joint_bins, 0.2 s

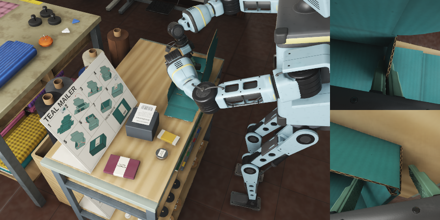R joints 93 19 -99 60 106 -95 11, 479 -152 865, -50 1 -87, 43 -87 -26, 83. L joints 80 11 -79 68 87 -105 -129, 427 67 858, -49 6 -87, 10 99 1, 2. Torso joints 479. Base. Camera 256 1083 1895, 20 -63 -75, -96 -29 0

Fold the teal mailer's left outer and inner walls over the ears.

130 133 121 142 135 131 165 173 128 128 128 128 128 128 128 0 128 128 128 128
